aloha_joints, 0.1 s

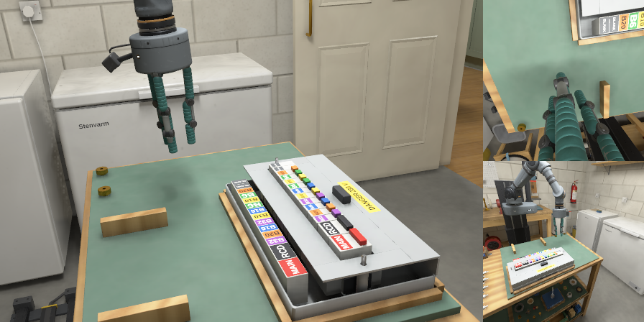R joints 6 -47 40 105 -13 38 0, 513 236 125, 6 1 -100, 57 -82 3, 38. Torso joints 873. Base. Camera 435 -584 428, 22 89 -40, 96 -26 -5
[0.098, -0.827, 0.691, 1.828, -0.233, 0.668, 0.004, 0.30, 0.873, 0.000, 0.000, 0.000]

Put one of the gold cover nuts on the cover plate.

[0.037, -0.880, 0.676, 1.860, -0.215, 0.663, 0.097, 0.30, 0.873, 0.000, 0.000, 0.000]
